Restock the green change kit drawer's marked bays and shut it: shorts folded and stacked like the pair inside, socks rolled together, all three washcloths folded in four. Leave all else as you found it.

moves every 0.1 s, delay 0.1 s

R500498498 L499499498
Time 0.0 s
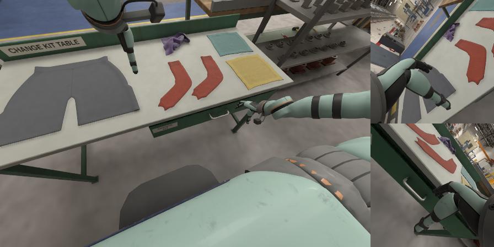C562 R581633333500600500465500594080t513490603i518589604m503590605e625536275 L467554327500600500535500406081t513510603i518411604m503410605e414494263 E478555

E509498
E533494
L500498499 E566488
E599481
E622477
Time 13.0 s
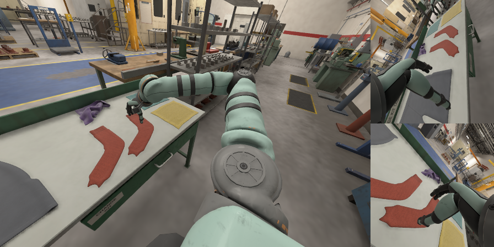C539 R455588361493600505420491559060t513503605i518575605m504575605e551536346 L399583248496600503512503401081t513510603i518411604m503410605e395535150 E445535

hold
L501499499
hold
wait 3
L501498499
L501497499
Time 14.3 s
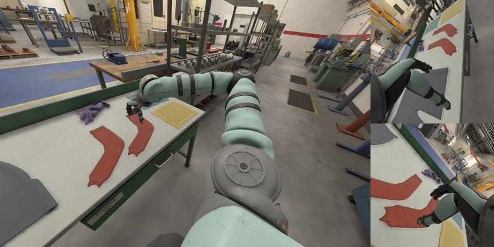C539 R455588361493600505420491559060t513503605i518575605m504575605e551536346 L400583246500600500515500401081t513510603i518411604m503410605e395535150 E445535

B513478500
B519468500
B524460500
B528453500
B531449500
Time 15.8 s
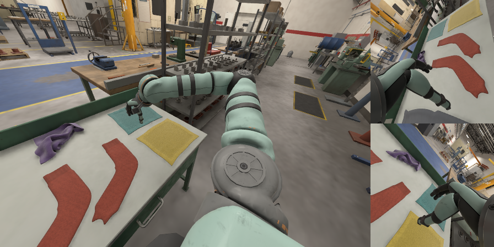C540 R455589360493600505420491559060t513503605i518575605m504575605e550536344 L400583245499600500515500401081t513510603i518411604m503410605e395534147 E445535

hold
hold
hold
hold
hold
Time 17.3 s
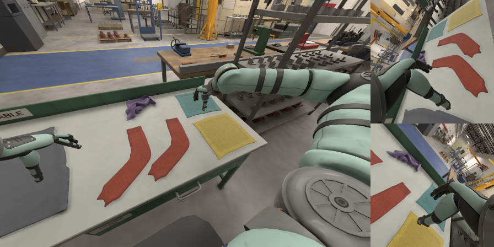C546 R534586364497600508464491593060t513503605i518575605m504575605e607533300 L426581296500600500460500409081t513510603i518411604m503410605e370532218 E478539

E589511
E554506
hold
hold
hold
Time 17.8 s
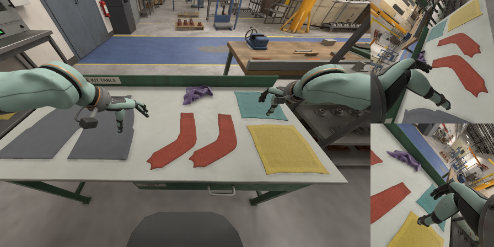C549 R582584342500600509501491600060t513503605i518575605m504575605e626532255 L457579319500600500428500430081t513510603i518411604m503410605e376531267 E500542

hold
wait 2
R498500502 L504500499t500499500i500501500
R495501506t500503500i500497500m500498500 L509502498500501500500t500498501i500502501m500503500
R492504511499501500500t500500499i500499500m500499500 L518505497500503500500t500492502i500505501
R489507517499502500500t500504500i500496500m500498500 L525507497500503500500t500496501i500504501
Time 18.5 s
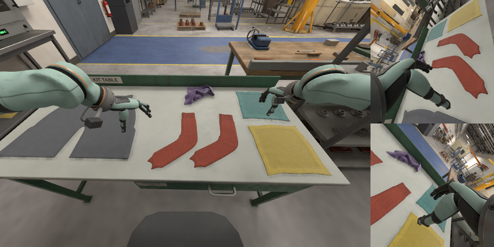C549 R582585343500600509502491600059t513503605i518575605m504575605e626533256 L460580319500600500427500431081t513509604i518412605m503411605e377531270 E500542

R486510520499502500500t501515499i500489499m500494499 L530510497500504500500t500496501
R484511522499502500500t500503500i500498500m500499500 L534513496500504500500t500491501i500505501m500503500
R485512521499502500500t500498500i500502500m500499500 L534514495500504499500t500498500i500502500m500505500
R486513520499503500500t499494500i500504500 L533515495500505499500t500491501i500506501m500504500
R486515518499503500500t500497500 L532517495501505500500t500502499i500499499m500502500
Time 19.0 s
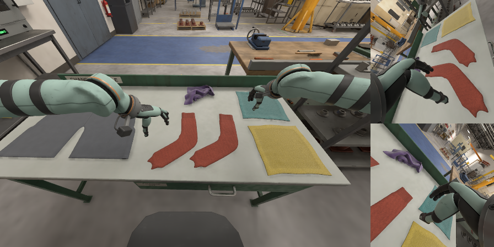C550 R575591354500600505506495600048t513510605i518570605m504572605e620538270 L477587317500600500423499437070t513500605i518419606m503416605e387536284 E500542

R487516517499502500500 L530518496501504500500t500499499i500502499m500505500
R488516516499502500500t500501500i500499500m500499500 L529519495500504499500i500502499m500505500
R489516515499502500500t500502500i500498500m500498500 L528520495500505499500t500497500i500504500m500505500
R490517513500502500500t500506500i500495500 L527520496500505499500t500496500i500505500m500505500
R491518511500502500500t500502500i500498500m500498500 L526521496500504499500t500492500i500506500m500503500
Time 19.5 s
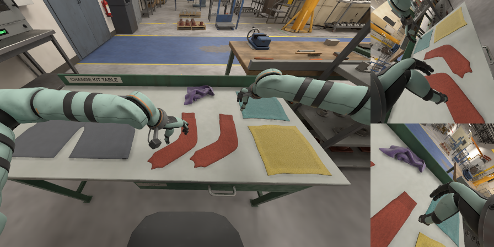C550 R568601364500600502510498599050t513508605i518570605m504571605e611544281 L494598314500600500417499444064t513499605i518422605m504422605e401545296 E500542

R492519510499502500500t500505500i500496500m500498500 L525521495501504500500t501480499i500513500m500506500
R493519509499502500500t500499500i500501500 L524522495501505500500t500498500i500503500m500504500
R494520507t500499500 L523523496500504499500t499500500i500501500m500505500
R495521505500501500500 L521523496500503499500t499502500i500501500m500501500
R495523505e488512508 L520525495501503500500t500499500i500502500m500501500
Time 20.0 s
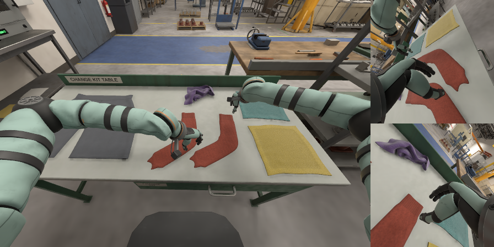C550 R564613370500600500514500599044t513511605i518568605m504569605e604552288 L508611312500600499413500451046t513489605i518431605m504429605e414556302 E500542

R496524505 L518527495501503500500t500501500i500501500m500502500
R497522503 L515526497500503499500t500501500
R497519501 L513523497500502499500
R498513500 L508516497501501500500
R499507499 L504509498
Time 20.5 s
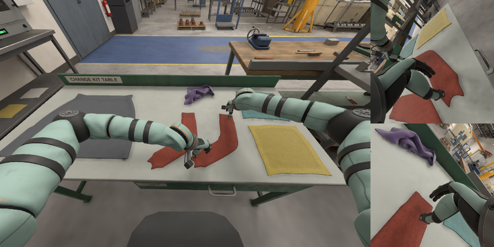C550 R563626373500600500515500599045t513510605i518568605m504569605e599559290 L518626310500600499410500456045t513489605i518432605m504431605e424568303 E500542

R499502499 L502503498
hold
hold
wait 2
R500500499 L499501499
R499502498 L499503499
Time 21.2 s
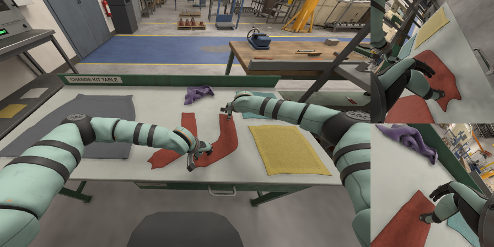C550 R563629373500600500514500599045t513510605i518568605m504569605e599560291 L519629310500600500410500456045t513489605i518432605m504431605e425570302 E500542

R499505497 L499505499
R499507496 L499507499
R499506497 L500506499
R499504498 L500504499
hold
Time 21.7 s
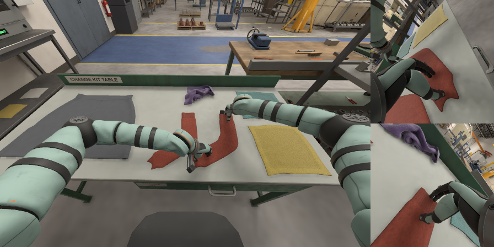C550 R563632372500600500514500599045t513510605i518568605m504569605e598562291 L519632310500600500410500456045t513489605i518432605m504431605e425573302 E500542

hold
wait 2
R499500498 L499500499
R499502498 L499502499
hold
R500499499
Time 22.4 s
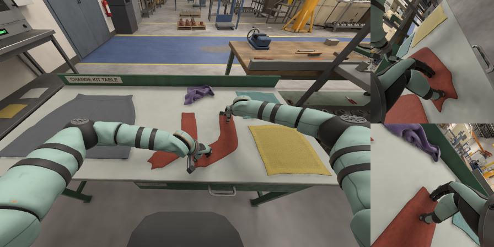C550 R562634372500600500514500599045t513510605i518568605m504569605e598563291 L519634310500600500410500456045t513489605i518432605m504431605e425574301 E500542

hold
hold
R499500499 L500501499
R499501499 L500502499
Ri500500501
R500501499 L499501499
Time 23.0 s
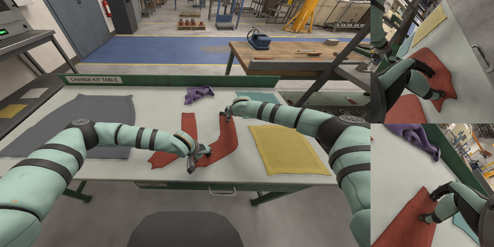C550 R563634373500600500514500599045t513510605i518568605m504568605e598564291 L519634311500600500410500456045t513489605i518432605m504432605e426574302 E500542

hold
Li500499500
Rt500503500i500497500m500497501 Lt500498500i500503500m500503500
Rt500505500i500495500m500495501 Lt500495500i500505500m500505500
Rm500495500
Rt500505500i500494500m500494500 Lt500495500i500505500m500505500
Rt500504500i500493500m500494500 Lt500496500i500505500m500505500
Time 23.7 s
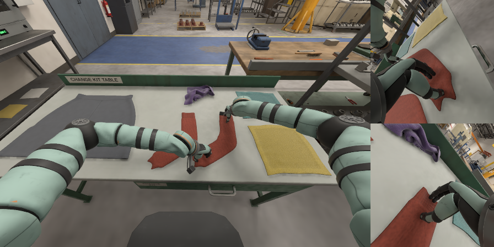C549 R563634373500600501514499599038t513513605i517565606m504564605e598564291 L519634311500600500410500456038t513486605i517436605m504436605e426574302 E500542

Rt500505500i500493500m500495500 Lt500496500i500505500
Ri500493500m500495500 Lt500496500i500505500m500504500
Rt500505500i500493500m500495500 Lt500495500i500505500m500504500
Rt500505500i500493500m500495500 Lt500495500i500505500m500504500
Rt500506500i500493500m500495500 Lt500495500i500505500m500504500
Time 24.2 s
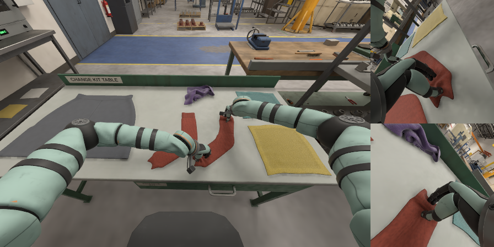C549 R563634373500600501514499599025t513518605i517555606m504556605e598564291 L519634311500600500410500456027t512481605i517442605m504442605e426574302 E500542

Rt500506500i500493500m500495500 Lt500495500i500505500m500504500
Rt500507500i500493500m500495500 Lt500495500i500506500m500504500
Rt500507499i500493499m500495500 Lt500495500i500506500m500504501
Rt499508499i500492499m500495500 Lt500494500i500506500m500504501
Rt499508499i500493498m500495500 Lt500494500i500507500m500505500
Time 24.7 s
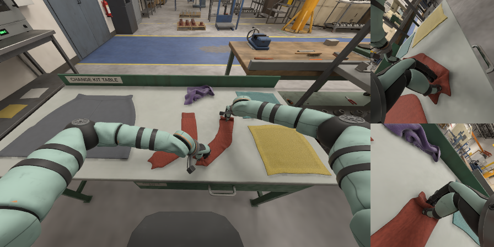C549 R562634373500600500514500599009t513524605i517545606m504548605e598564291 L519634311500600500410500456014t512475605i517448606m504447606e426574302 E500542

Rm500495500 Lt500494500i501507500m500506500
Rt500502500i500496499m500495500 Lt500494499i501508499m500506499
Rm500495500 Lt500494500i500504499m500506500
Rm500495500 Lt500494500m500506500
Rt500513497i499495498m500498499 Lt500494500m500506500
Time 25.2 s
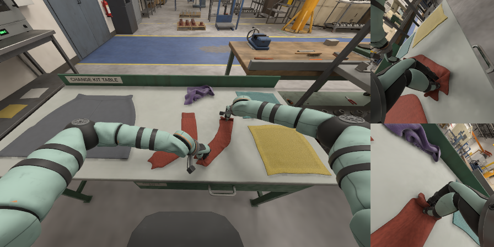C549 R562634373500600500514500599002t513526605i518541605m504541605e598564291 L519634311500600500410501456002t512468605i518454606m504455606e426574302 E500542

Rt502528489i498486493m500494496 Lt501491499m500507499
Rt504540479i497478487m501490493 Lt502488496i500509498m500504498
Rt505541476i497475484m501488492 Lt504473487i499519492m501509494
Lt506459477i497528485m501516491
Lt506456474i497530483m501517491
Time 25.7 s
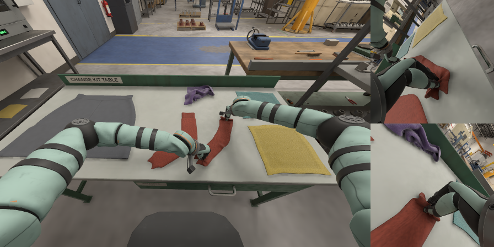C549 R562634373500600500514500599000t514529605i518540605m503539604e598564291 L519634311500600501410500456000t512466606i517455606m504457606e426574302 E500542

Rt505540476
Lm501517490
hold
hold
R499498500 L498499499
R499494500 L498496499
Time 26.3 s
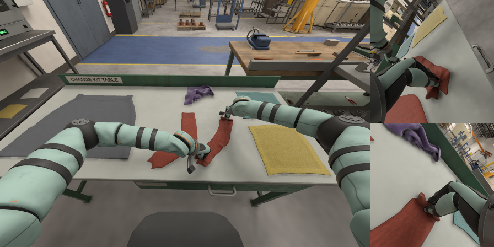C549 R562634373500600500514500599000t514529605i518540605m504539604e598564291 L519634311500600500410500456000t513465606i518455606m503458606e426574302 E500542

R497487500 L497489499
R495479499 L496482498i496529483
R492475498 L494478498t507459474e494481504
R490476498 L492477498
R489478500 L491479498
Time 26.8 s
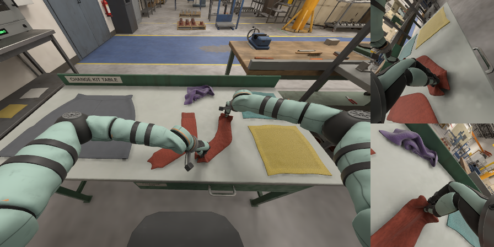C550 R560625372500600500514500599000t514530605i518540605m504539604e599560291 L517626310500600500410500456000t512458604i518461604m503459606e423569303 E500542

R487482500500499500500 L490482499m502515491
R485484500500498500500 L488484499500499500500
R484485500e490492507 L487485499
R482485500500498500500 L485486499500498500500
R480486499 L483486499
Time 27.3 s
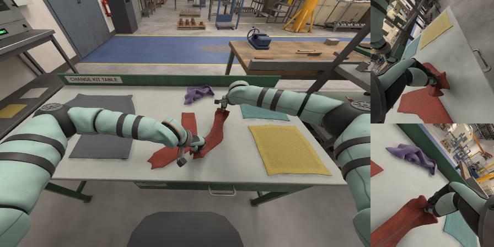C550 R552616373500600500512500599000t514530605i518540605m504539604e596555293 L511617310500600501411500455000t512458604i518461604m503459606e417561302 E500542

R478486500500498500500 L481486498499498500500
R476487500500498500500 L480487498499498500500
R475489501 L478489499500498500500
R473491501500499500500 L476490499
R471491500500498500500 L474492498500499500500
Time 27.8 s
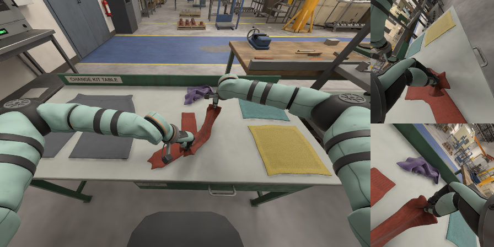C550 R540610374500600500509500600000t514530605i518540605m504539604e589552297 L500611310501600500413501452000t512458604i518461604m503459606e407555299 E500542

R471492500501498500500 L474493498500498501500
R472494501501498500500 L476494499
R476497501 L478496499500499500500
R483498500500499500500 L484498498
R489498499 L491498498
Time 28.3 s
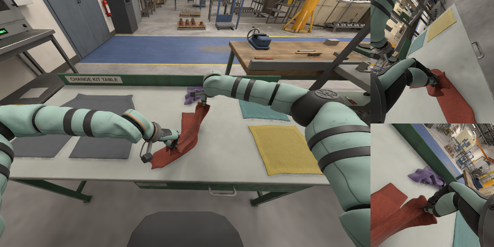C550 R525608375500600500506500600000t514530605i518540605m504539604e579552301 L487608310501600500414501449000t512458604i518461604m503459606e395551292 E500542

L497499499
L500499499500499501500
hold
hold
R500498499
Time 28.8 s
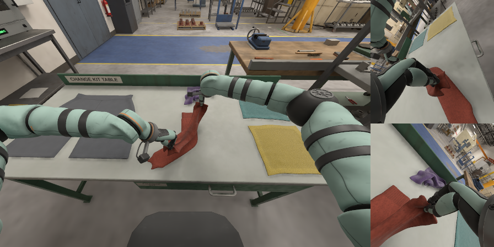C550 R523608376500600500506500600000t514530605i518540605m504539604e577552302 L485608310500600500414500449000t512458604i518461604m503459606e393550290 E500542

hold
hold
hold
hold
R501499495 L503499497
R502499491 L506499495
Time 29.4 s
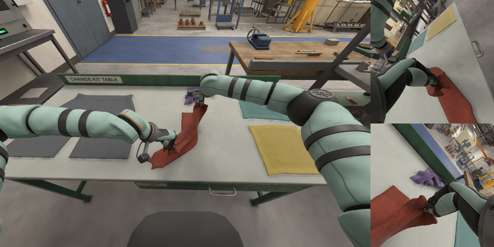C550 R523608375500600500506500600000t514530605i518540605m504539604e577552302 L485608310500600500414500449000t512458604i518461604m503459606e393550290 E500542

R503499486e507496498 L510499492
R503499482500499500500 L514500489
R503500480 L515501488500499500500
R502502480 L513503489
R501503484 L509504492
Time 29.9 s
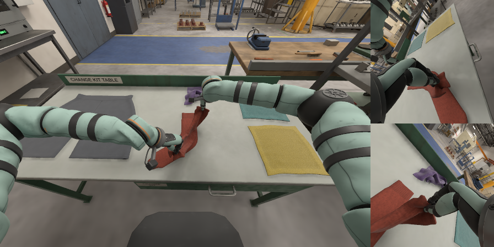C549 R524609367500600501505499600000t514530605i518540605m504539604e582551300 L491609306500600500415500448000t512458604i518461604m503459606e397552294 E500542

R501504489500499500500 L505505495
R499507494 L501509498
R497510498 L498513500
R496514501499500500500 L495515501
R494516502 L493515502
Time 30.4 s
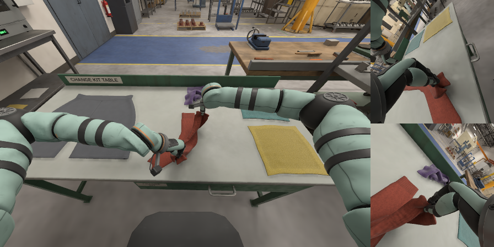C550 R523614364500600500504500600000t514530605i518540605m504539604e584553300 L492615304500600500415500448000t512458604i518461604m503459606e400557295 E500542

R493516502 L492514503500499500500
R492513503 L491512503
R490511503 L490511504
R489511504 L489510505
R488511505 L488509505
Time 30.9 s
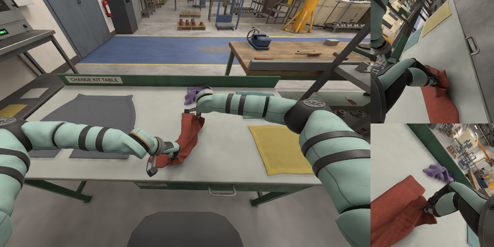C550 R519622366500600500504500600000t514530605i518540605m504539604e578559301 L487623307500600500415500447000t512458604i518461604m503459606e396562292 E500542

R487510505 L488510505
R487509505 L488509505
R488508505 L488508505
R488508505 L488508505
R488508505501500500500 L489508505
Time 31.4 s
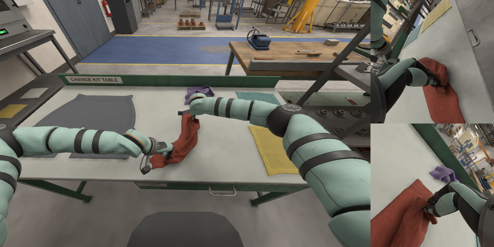C550 R512629370500600499504501600000t514530605i518541605m504539604e569563302 L481629311500600500415500447000t512458604i518461604m503459606e391563288 E500542

R489506505 L489507505
R490505504 L490505504
R493503502 L494503502
R496501500 L497501501
hold
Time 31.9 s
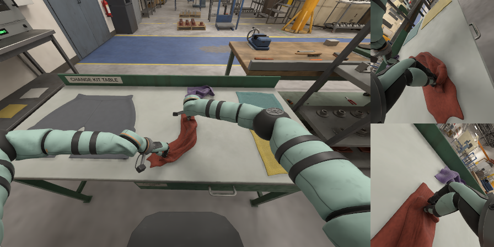C550 R506632373500600500504500600000t514530605i518540605m504539604e561567302 L476633313500600500415500447000t512458604i518461604m503459606e388563285 E500542

R501499499
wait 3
L500499499
R502498499
hold
hold
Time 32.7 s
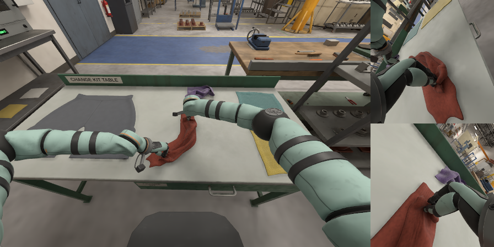C550 R506632373500600500504500600000t514530605i518541605m504539604e560567302 L475633313500600500415500447000t512458604i518461604m503459606e388563285 E500542

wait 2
R501498500 L499498499
R500498502 L496498498
R499498506 L492498497
R498498509 L488498497
R497497510 L486498496
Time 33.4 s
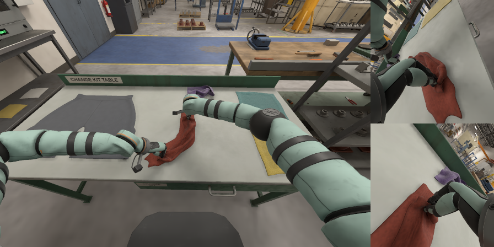C550 R506632375500600500504500600000t514530605i518541605m504539604e558567302 L472632313500600500415500447000t512458604i518461604m503459606e386562283 E500542

R497497510 L487498496
R498497507 L491498497
R500497504 L495498498
R501498501
L500499499
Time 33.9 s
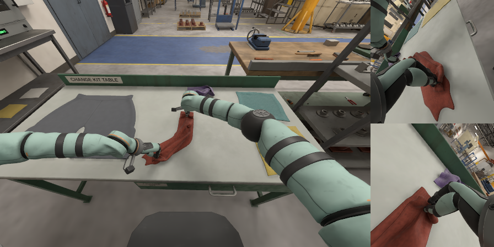C550 R505632380500600500504500600000t514530605i518541605m504539604e552568302 L467632312500600500415500447000t512458604i518461604m503459606e382560279 E500542

hold
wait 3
L502498499
hold
L502499499
hold
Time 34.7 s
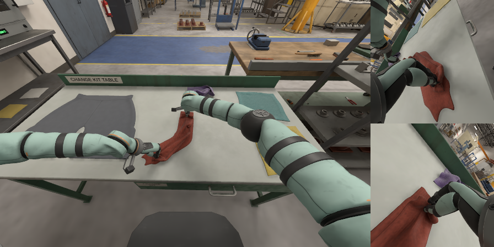C550 R505632380500600500504500600000t514530605i518541605m504539604e551568302 L467632312500600500415500447000t512458604i518461604m503459606e382560279 E500542

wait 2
Rt504536480i497478487m500492494 Lt506469480i497520488m502512492
Rt501518492i499495497m500505499 Lt503490494i499504497m501498497
Rt499495499i500516501m499519501 Lt501515500i500484501m501485500
Rt499486500i500522500m499521501 Lt502523502i500478501m500482500
Rt499482500i500522499m499518501 Lt501532502i500482501m501483500
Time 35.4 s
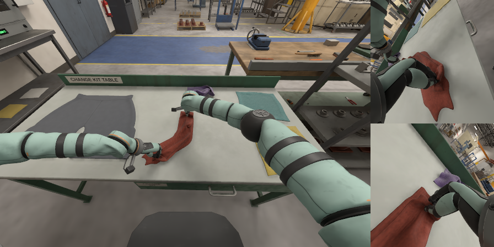C550 R505632380500600500504500600006t513530603i518548606m504549604e551568302 L467632312500600500415500447000t511460602i519455605m503451605e382560279 E500542

Rt500487500i500513499m500511500 Lt501521501i499487500m500488500
Rt500495500i500504500m500504500 Lt500509500m500494500
hold
hold
Ri500499500
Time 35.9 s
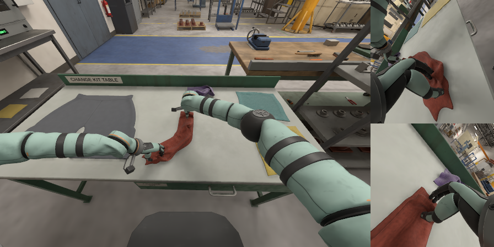C550 R505632380500600500504500600036t513515604i518564605m503563605e551568302 L467632312500600500415500447036t513485605i518437605m503437605e382560279 E500542

hold
hold
R501493498m500501500 L501496499
R502488497t500498500i500502500m500503500 L501493499t500501500i500499500m500499500
R504481496e510488504 L501489498
R506475494t500498500i500502500e514484505 L501485498t500502500i500498500m500498500e499488502
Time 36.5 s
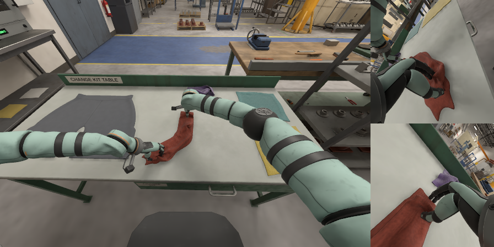C550 R505629379500600500504500600037t513515604i518564605m503565605e553567302 L467630312500600500415500447036t513485605i518437605m503436605e382559279 E500542

R509472493501500500500e519484503 L501482499i500498500
R513472491t500499500i500501500 L501482499501500499500t500502500i500498500m500498500
R516473489501500500500t500499500 L499483498501500498500
R519474489501500500500t500499500i500501500m500501500 L497484497502500497500i500499500
R523475489501499500500t500499500 L494485496502500497500
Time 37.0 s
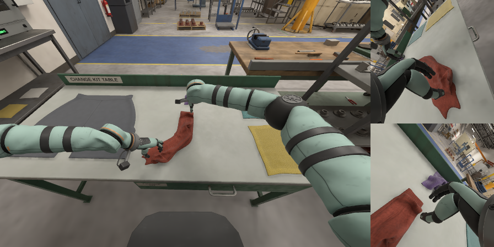C550 R511614375501600503504497600040t512513604i518566605m503566605e565557304 L466622312502600501415503447041t513487605i518434605m503434605e381552278 E500542

R527476488501499500500t500499500i500501500 L491486495502500497500t500501500i500499500
R530478486501500500500 L489486494502500497500
R534479485501500500500t500499500i500501500m500501500 L488487493502500497500t500501500i500499500m500499500
R538481485501500500500e537485486 L486488492502500497500
R541484484501500500500t500499500i500501500 L483489491502500497500t500501500i500499500
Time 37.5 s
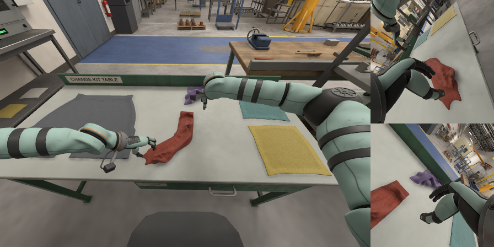C550 R527603368500600506503494600042t512512604i518567605m503567605e585550299 L460615309508600505416510447042t513488605i518433605m503433605e375546269 E500542

R544486483501500500500 L481489490502500497500
R547489482501500500500 L479491490502500497500t500501500i500499500m500499500
R545493483501499500500 L480493490
R541495485 L483494491501501498500
R531497489500500500500 L488496494
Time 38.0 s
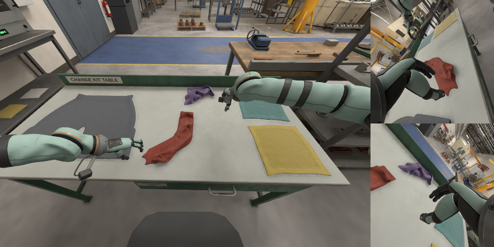C549 R550597359500600509502491600043t512511604i518568605m503568605e606544287 L449610305514599509416516448044t513489605i518432605m503432605e369538256 E500542

R518498493 L492498496
R509499497 L496499498500499500500
hold
R500499499
hold
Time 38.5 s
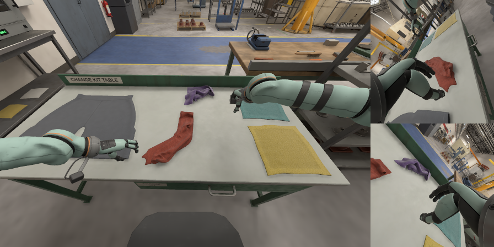C549 R558597357500600509502491600043t512511604i518568605m503568605e613543280 L446610304515598509417517448044t513489605i518432605m503432605e368536251 E500542

hold
hold
L503500500
L507502502
L513506505
L517510508t500499500i500501500
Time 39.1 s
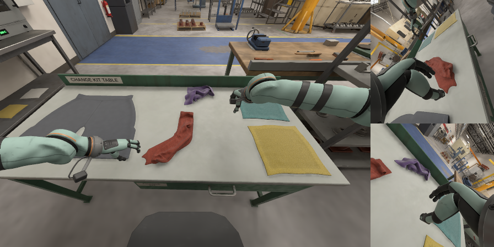C549 R557597357500600509502491600043t512511604i518568605m503568605e613543281 L448611305515598509416517448044t513489605i518432605m503432605e368537253 E500542

L519514509m500501500
L520517509
L517518507501499500500t500495500i500503500m500502500
L513519505t500499500i500501500
L508520503t500494499i500504500m500502500
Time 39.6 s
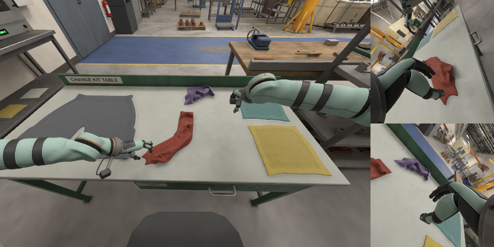C549 R557597357500600509502491600043t512511604i518568605m503568605e612543280 L458621310515599509417517447040t513487605i518434605m503433605e371549264 E500542

L504521501500499500500t500501500i500500501m500501500
L501520499i500499500
L500518499i500499500
L500513499
L500508499
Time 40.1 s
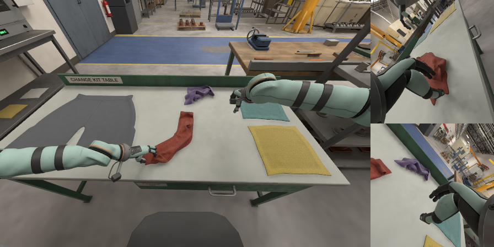C549 R557597357500600509502491600043t512511604i518568605m503568605e612543280 L460632311515598509417517446039t513487605i518435605m503435605e373560267 E500542

hold
hold
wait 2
Lt500494500i500505500m500505500
hold
Li500505500m500505500
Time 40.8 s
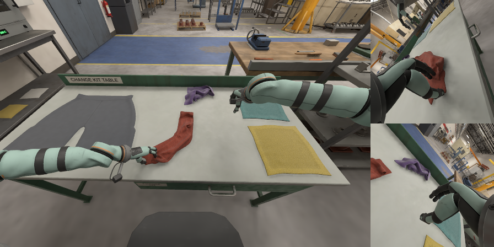C549 R557597357500600509502491600043t512511604i518568605m503568605e612543280 L460634311514599509417517447035t513485605i518437605m503437605e374562267 E500542

Lt500495500i500505500m500505500
Lt500495500i500505500m500505500
Lt500495500i500505500m500505500
Lt500495500i500505500m500505500
Lt500495500i500505500m500505500
